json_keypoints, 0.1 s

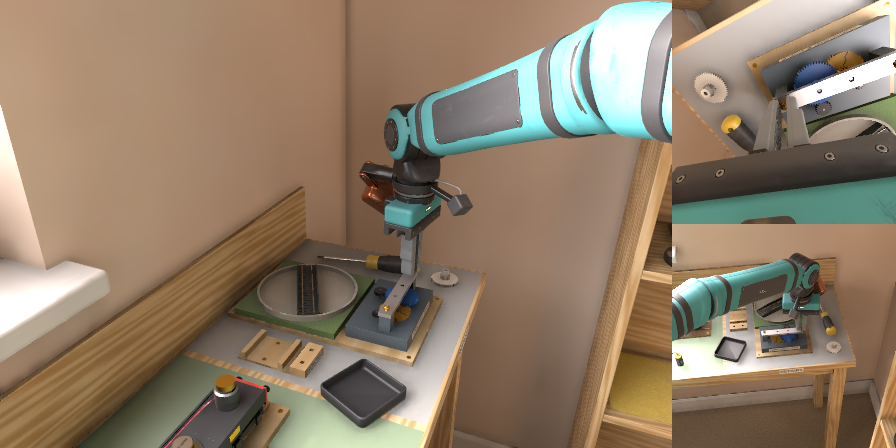R 504 -525 77, 0 0 -100, 21 98 0, 8. Camera 338 214 494, 34 -84 -42, -93 -37 -1
{"arm": {"points": [503.8, -524.4, 197.0, 501.2, -538.3, 77.0, 507.0, -511.0, 76.9]}}

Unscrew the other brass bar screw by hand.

{"arm": {"points": [504.0, -524.4, 196.4, 506.5, -534.1, 76.4, 501.7, -514.7, 76.4]}}
